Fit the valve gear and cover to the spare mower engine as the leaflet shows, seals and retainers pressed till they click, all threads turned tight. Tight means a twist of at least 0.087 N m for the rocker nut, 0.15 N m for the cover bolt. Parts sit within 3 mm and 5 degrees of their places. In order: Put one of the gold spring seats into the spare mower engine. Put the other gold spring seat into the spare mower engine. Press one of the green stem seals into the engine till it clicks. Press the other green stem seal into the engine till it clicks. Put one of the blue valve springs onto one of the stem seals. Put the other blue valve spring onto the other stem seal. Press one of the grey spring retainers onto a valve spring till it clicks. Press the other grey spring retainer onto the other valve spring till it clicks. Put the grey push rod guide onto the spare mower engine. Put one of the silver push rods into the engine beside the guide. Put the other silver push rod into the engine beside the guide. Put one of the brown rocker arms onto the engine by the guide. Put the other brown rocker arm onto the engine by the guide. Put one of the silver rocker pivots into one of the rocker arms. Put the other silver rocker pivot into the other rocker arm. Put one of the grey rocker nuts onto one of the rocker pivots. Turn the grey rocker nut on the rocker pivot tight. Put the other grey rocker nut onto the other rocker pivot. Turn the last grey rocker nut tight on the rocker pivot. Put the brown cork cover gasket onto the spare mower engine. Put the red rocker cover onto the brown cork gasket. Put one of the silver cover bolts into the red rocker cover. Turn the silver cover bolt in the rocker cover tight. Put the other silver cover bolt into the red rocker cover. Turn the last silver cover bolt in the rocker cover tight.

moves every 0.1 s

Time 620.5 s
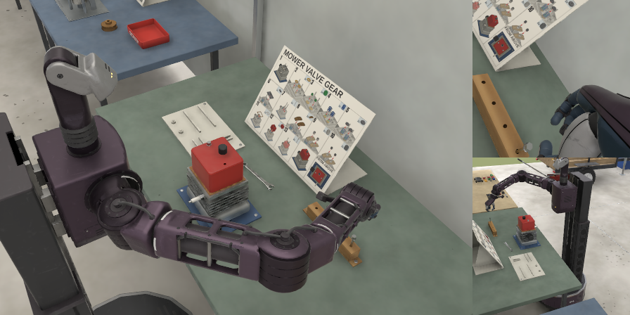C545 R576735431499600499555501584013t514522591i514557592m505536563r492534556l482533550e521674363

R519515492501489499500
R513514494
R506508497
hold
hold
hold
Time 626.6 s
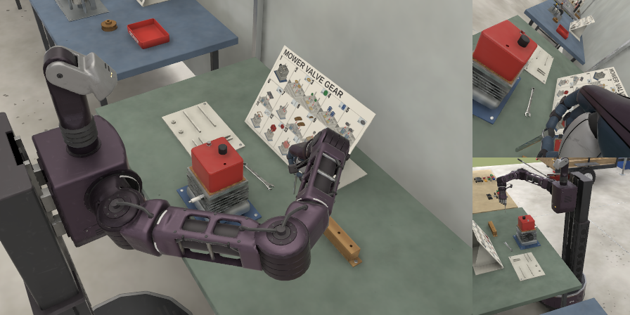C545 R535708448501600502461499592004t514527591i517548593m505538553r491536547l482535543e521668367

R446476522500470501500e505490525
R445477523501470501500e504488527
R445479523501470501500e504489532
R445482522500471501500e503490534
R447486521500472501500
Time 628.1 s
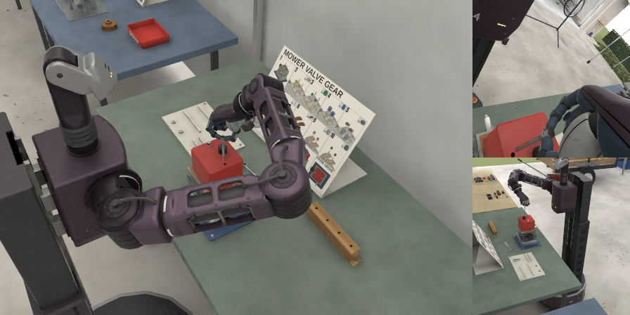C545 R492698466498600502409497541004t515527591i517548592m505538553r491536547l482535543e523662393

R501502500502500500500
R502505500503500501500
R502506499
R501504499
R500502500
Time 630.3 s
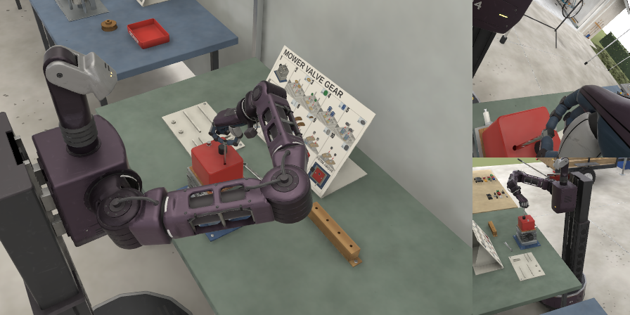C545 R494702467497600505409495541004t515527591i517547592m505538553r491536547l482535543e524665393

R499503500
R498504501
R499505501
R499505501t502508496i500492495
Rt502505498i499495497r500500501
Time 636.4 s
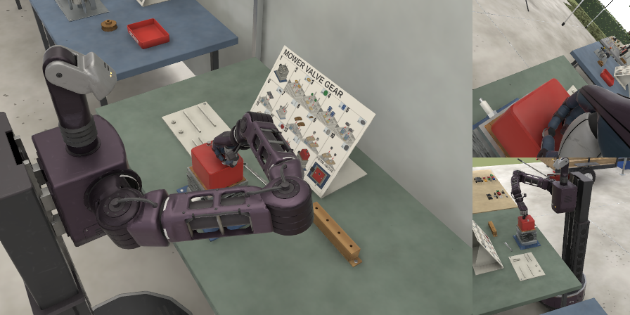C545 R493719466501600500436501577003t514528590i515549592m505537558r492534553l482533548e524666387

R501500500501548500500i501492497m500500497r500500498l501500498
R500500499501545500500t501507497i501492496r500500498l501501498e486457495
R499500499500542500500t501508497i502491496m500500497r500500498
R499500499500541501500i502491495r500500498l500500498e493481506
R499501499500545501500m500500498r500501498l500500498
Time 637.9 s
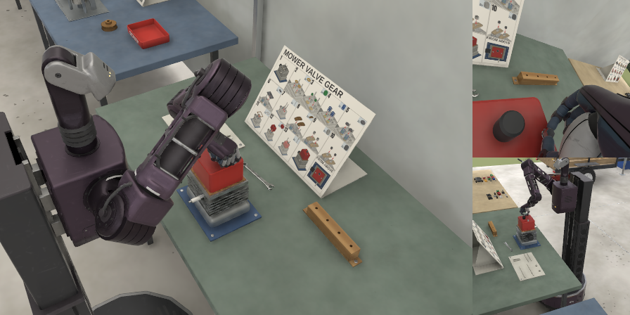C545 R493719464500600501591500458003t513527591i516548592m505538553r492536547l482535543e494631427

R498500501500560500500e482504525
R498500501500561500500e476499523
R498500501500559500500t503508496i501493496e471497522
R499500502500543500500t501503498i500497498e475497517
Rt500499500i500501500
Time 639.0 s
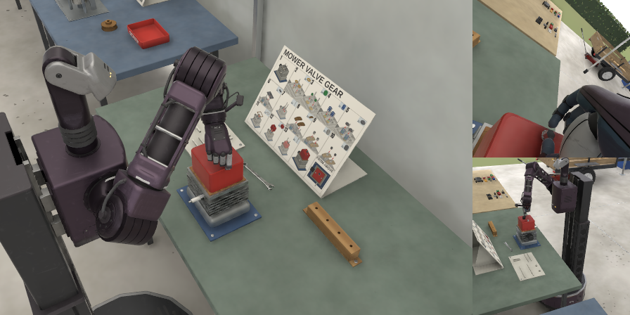C545 R493719464500600501525501403008t513525590i516552592m505538553r492536547l482535543e483631438

R499500501499482500500e507500495
R500500501499461500500t501495501e520503487
R501500501499447500500t501496501e528505481
R501500500500443500500t501502500i500502500m500499503r500500501l500498502e528505478
R501500500500443499500t500504499i499502499m500499506r500498505l500499502e524502477
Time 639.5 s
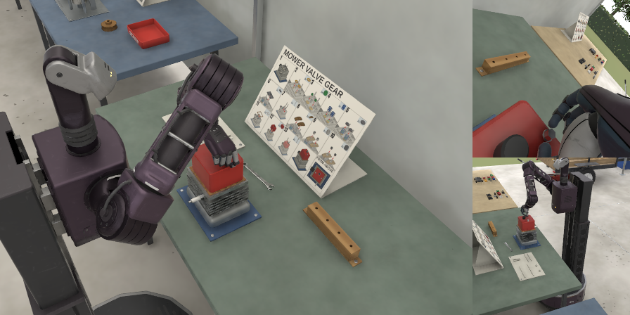C545 R493719465500600500577500436013t514520592i516553592m505537554r492536547l482535543e492632431

R500500501500443499500t500505499m500499506r500499504l500498505e510491477
R500499502500443499500t500503499m500500505l500500503e504485474
R500499501500442499500m500500504r500500502l500500502
R500499500500442500500l500500501e527503459
R500500501500442500500l500500501
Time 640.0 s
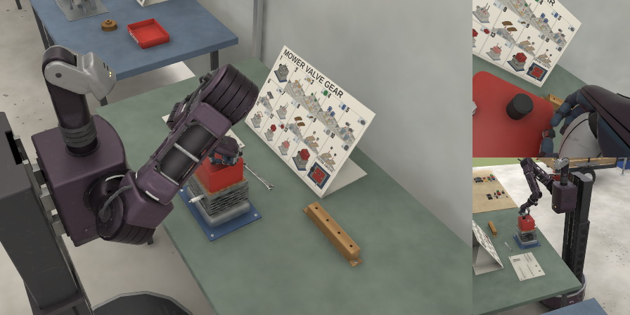C545 R493718465501600500596499528008t514525590i515554591m505536562r492535552l481534548e499629417

R501501501500443500500r500499503l501499503
R500500502500443500500
R499500502500443500500l501500501e524519448
R499500501500443500500e520521453
R501500501500455500500e511513469
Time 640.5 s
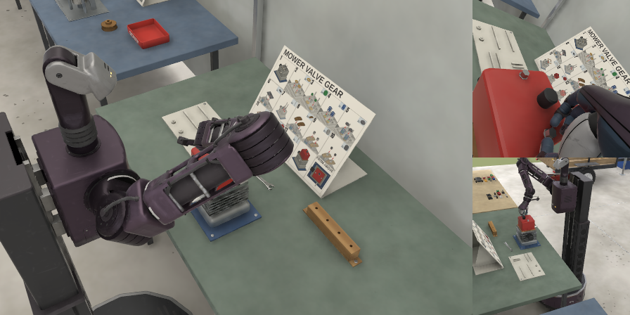C545 R493719465501600500531500595008t514525590i515554591m505536562r492534555l482533550e512636394

R501499502500471500500
R500499503500482501500
R498500502500485501500
R498501501500485501500
R498501501499485500500i500501501e482479516
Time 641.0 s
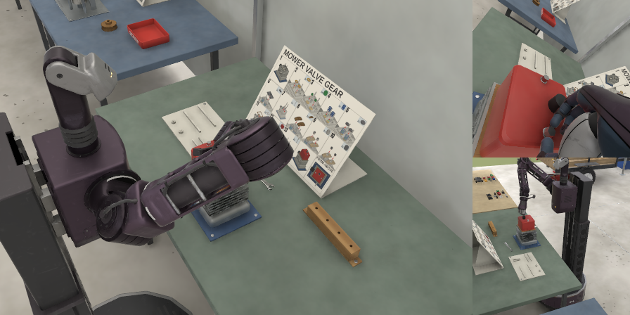C545 R494719465500600501493499600008t514525590i515553591m505536562r492534555l482533550e509633392

R499500503500485499500
R499500505500482499500
R499501503499474500500i499503501e545569470
R501502501498466501500
R501501500498459500500i499504501
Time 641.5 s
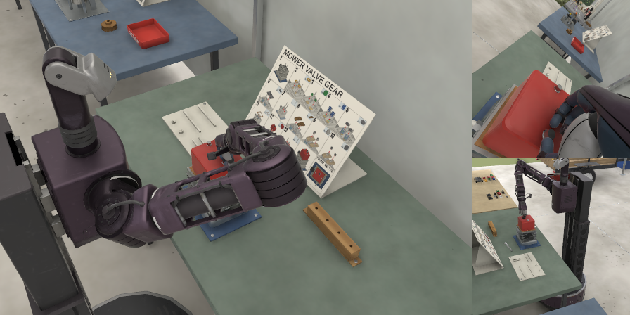C545 R494719466501600501456500590008t514525590i515554592m505537562r492534555l482533550e519649386

R498500501499451500500
R496499501500453500500i500499500
R497500500500470501500
hold
hold
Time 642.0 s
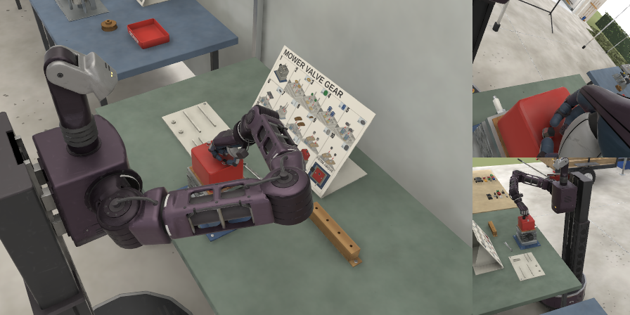C545 R493719466500600500414500551008t514525590i515554592m505537562r492534555l482533550e524665392

hold
hold
hold
R499500501
R499501501
hold
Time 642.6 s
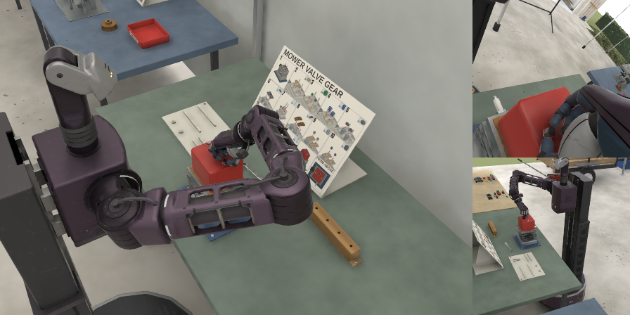C545 R493719466500600500414500552008t514525590i515554592m505537562r492534555l482533550e524665392

hold
hold
R499500500500478500500e500505517
R498499500500460500500
R498499502500465500500
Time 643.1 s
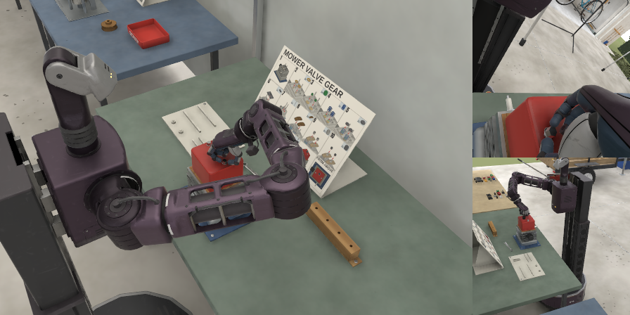C545 R493719466500600501402500522008t514525590i515554592m505537562r492534555l482533550e524667397

R498500502500483500500
hold
hold
hold
hold
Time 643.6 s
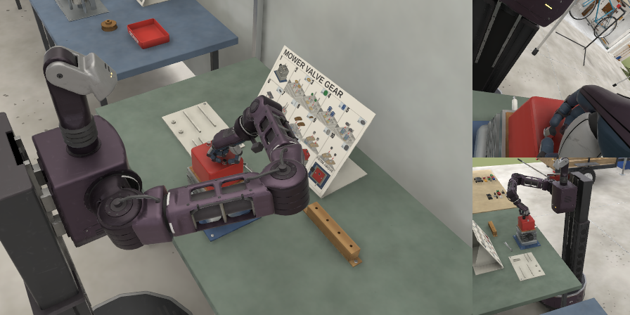C545 R493719466500600501401500515008t514525590i515554592m505537562r492534555l482533550e524668400

R498499501
R498498500499499499500
R498498499499489499500e498496510
R498499500499480500500e496493517
R498499501499482500500
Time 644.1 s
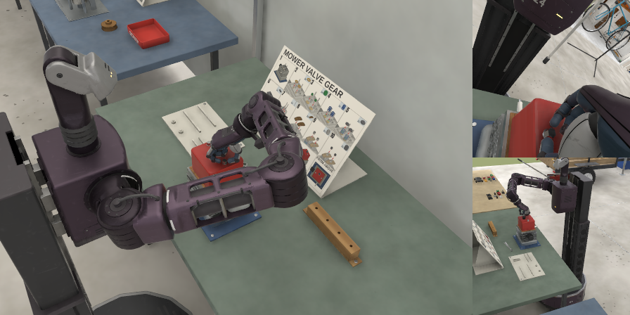C545 R493719466500600500400500498008t514525590i515554592m505537562r492534555l482533550e523667404

hold
hold
Rt501504500i501495500
hold
Rt500504500i500495500
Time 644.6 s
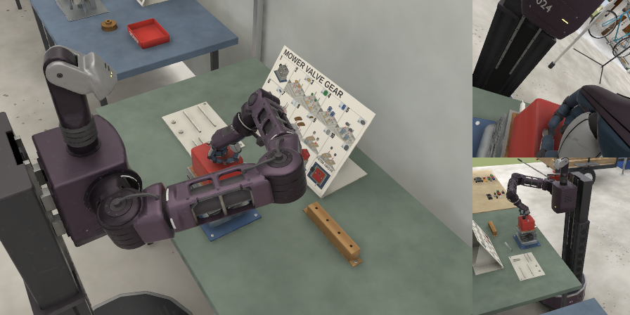C545 R493718466501600499400501494003t515528590i515550592m505537562r492534555l482533550e523666406

Ri500495500
Rt500497500i501495500
Rt500500499i500497498
Rt501502498i501496497m500500498r500500498l500500499
Rm500500497l500500498
R499500501500504500500t500505498i501494497r500500497
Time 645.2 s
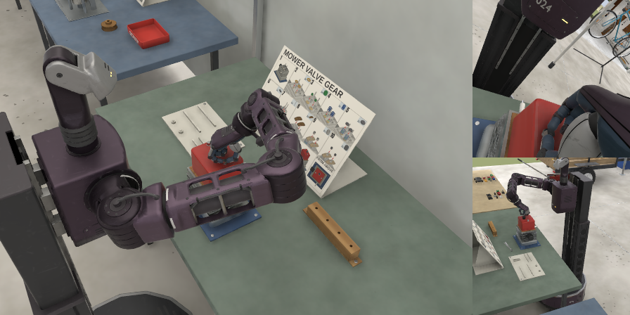C545 R493718466501600499400501494002t515528590i515548592m505537561r492534554l482533549e523666406

R500500501500523500500m500500497l500500498e502494481
R500500500501544499500t500505498i501493497m500500497r500500498l500500498
R501500500501558499500t500506498r500500498e500480455
R501500500501560500500t501507497i502492496m500500497r500500498l500500498
R501500500501558501500r500500498e489462469
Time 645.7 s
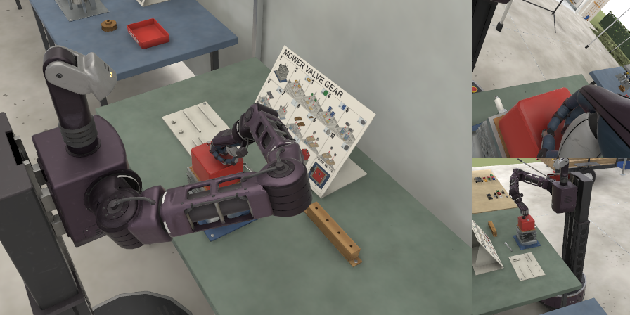C545 R493718466502600499419502559001t514528590i516547592m506537556r492533551l482533546e523659392

R501501500501555500500t501507497m500500498r500500498l500501498
R500500499501543500500
R499500499501527500500m500501498r499501498l500501498
R498500500500515501500
R498500500500511500500e481472513
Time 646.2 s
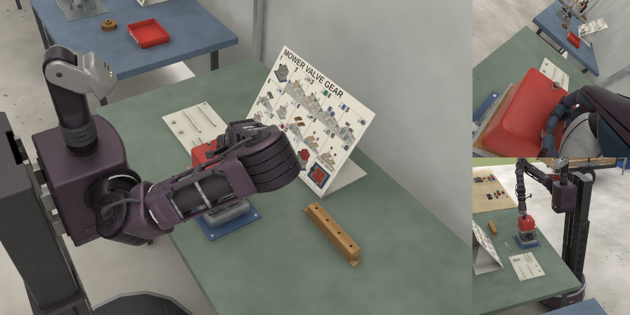C545 R494718466501600500469500595002t514528590i518547592m506538553r492534548l482534543e514639390

R498500500500511500500
R498500499499511500500t502508497i499491495r500501499l500501500
R498501498499510500500e482481513
R499501499499510500500e497497501
R499501499500511500500
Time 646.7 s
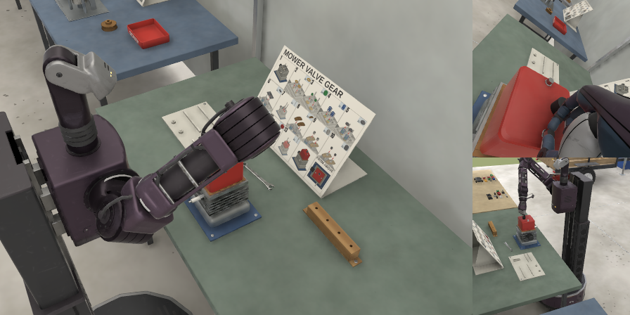C545 R494718466500600499486501599002t514528590i515547592m506538553r491535547l481535543e505629396

R499500499500512500500
R499500499501512499500
R499501499500521499500
R499501499500539499500e514520503
R500500499500554500500
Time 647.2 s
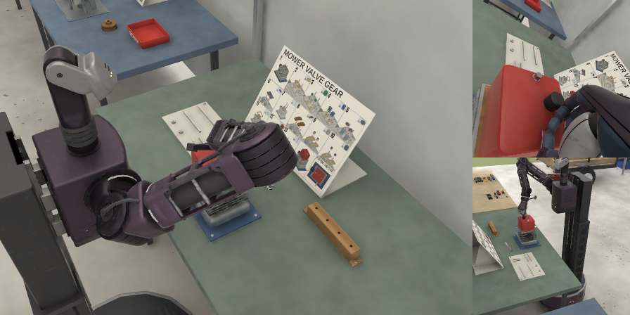C545 R494718465500600499520501598002t515529590i515547592m506538553r491535547l481535543e513638391

R499500499501560499500e497500539
R499500499501561499500e484488553
R498500500501561499500e474483558
R498500500500560499500e463478557
R498500499500560499500e453476553
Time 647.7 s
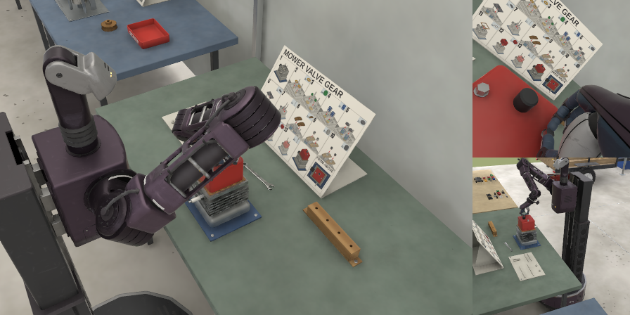C545 R494719465500600500594500535002t515529590i515547592m506538553r491535547l481535543e504633414

R498500500500561499500
R498500500501562499500
R498500500500562500500e486509530
R498500500500561500500e482505527
R498500501500562500500e477501525
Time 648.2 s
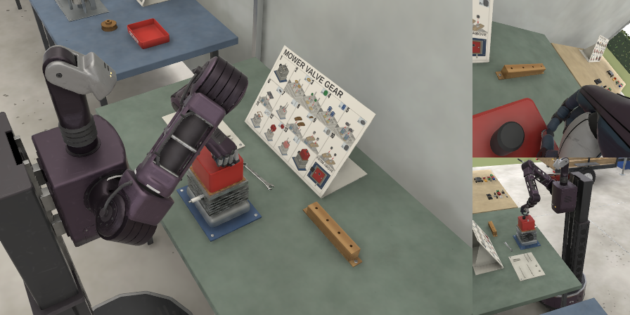C545 R493719464501600500579499439002t515528590i515546592m506538553r491535547l481535543e491631431

R498500501500562500500e473499523
R498500502500549500500t501504498i501496498e476498518
R499499502501526500500t500501500i500499500
R500500501501509500500t500498500i500502500
Rt500495500i499504499
